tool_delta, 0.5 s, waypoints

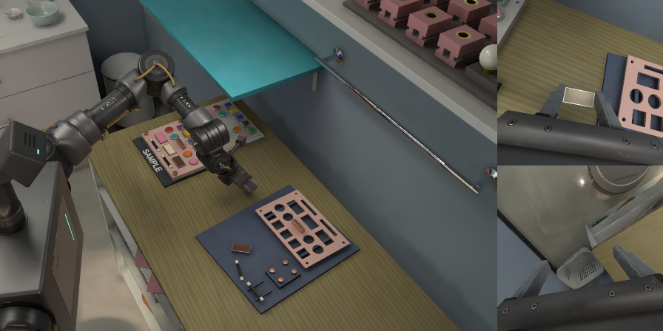R -54 1032 348, 0 100 0, -14 0 99, 110. L -1 1232 1211, 46 82 35, 61 0 -79, 51. Base. Camera 1289, 0 69 72, 100 0 0

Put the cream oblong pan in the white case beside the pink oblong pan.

R500500500500500500500 L554314539496500505495 B500500500
